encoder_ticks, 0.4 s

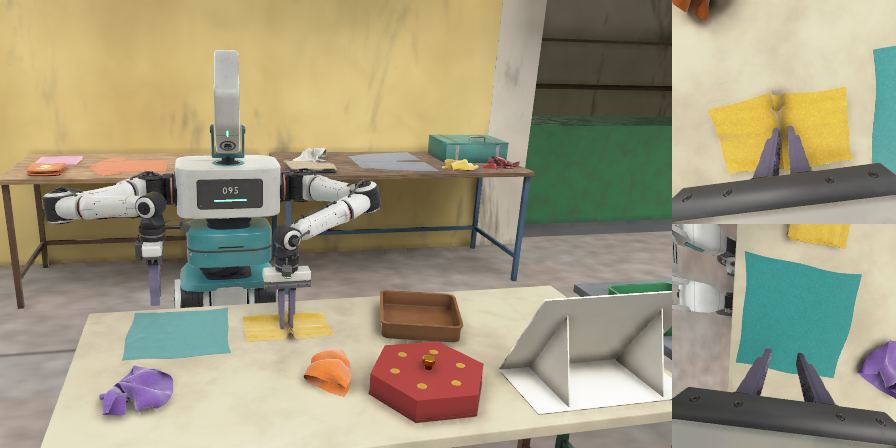R joints 92 51 -82 112 -86 98 -29, 422 -223 903, 0 -1 -100, 100 -1 0, 46. L joints 97 32 -106 98 94 -77 65, 463 131 814, 0 0 -100, -1 -100 0, 13. Torso joints 286. Base. Camera 2008 -117 1606, -93 23 -30, 23 97 4
3090,2632,1111,3320,1069,3164,1722,46,3155,2407,838,3165,3121,1173,2783,13,286,0,0,2048

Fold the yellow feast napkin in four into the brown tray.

3090,2632,1111,3320,1069,3164,1722,46,3154,2407,838,3165,3120,1174,2784,6,286,0,0,2048
